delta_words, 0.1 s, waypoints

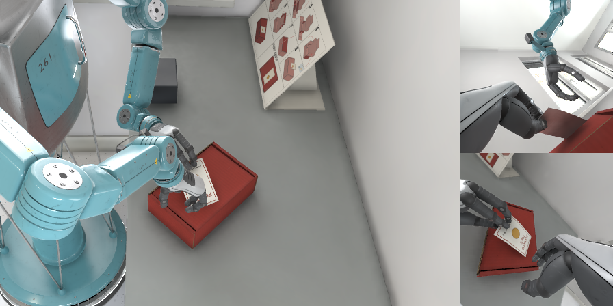R -8 1029 635, -25 97 -4, 95 26 15, 41, tips 15 19 124, 21 74 125, 4 75 125. L 15 1038 754, 69 35 -63, -26 94 24, 0, tips 16 -34 124, 21 -44 123, 5 -46 125. Base. Camera 1956, 9 79 61, 99 -11 0

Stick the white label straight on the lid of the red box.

R right 0 tipaway 0 open 1t500501500i500500500m500501500 L left 2 down 2 near 6 tipaway 0t501489497i499505497m500502499 B500500500
